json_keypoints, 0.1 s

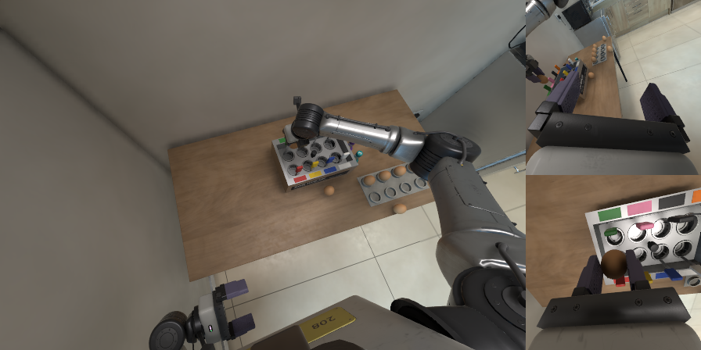R 525 -264 239, 25 -2 -97, -7 -100 0, 38. L 111 64 311, -8 -98 -18, -82 16 -54, 94. Base. Camera 211 -20 901, 32 -12 -94, -36 -93 0
{"right": {"points": [495.6, -261.0, 355.8, 527.2, -234.8, 239.4, 522.9, -292.5, 239.6]}, "left": {"points": [120.7, 182.1, 332.2, 64.5, 73.6, 280.0, 158.4, 55.1, 342.0]}, "base": [0.0, 0.0, 0.000]}

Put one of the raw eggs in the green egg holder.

{"right": {"points": [496.5, -261.4, 346.8, 528.0, -237.0, 230.4, 524.0, -291.0, 230.6]}, "left": {"points": [120.8, 182.3, 332.5, 64.6, 73.8, 280.2, 158.5, 55.2, 342.2]}}
